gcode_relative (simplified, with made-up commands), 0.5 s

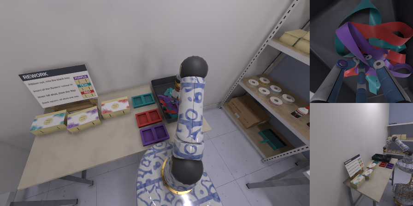R 522 -200 49, 0 1 -100, 84 54 1, 0, tips 0 -5 147, 6 3 149, -4 4 148. Base. Camera 13 129 774, 60 -18 -78, -29 -96 0

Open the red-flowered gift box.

G91 G1 X0.1 Y-0.2 Z2.0
M100 (thumb) 0.0 -37.8 16.8
M100 (index) 38.6 22.6 25.2
M100 (middle) -35.8 20.7 22.5
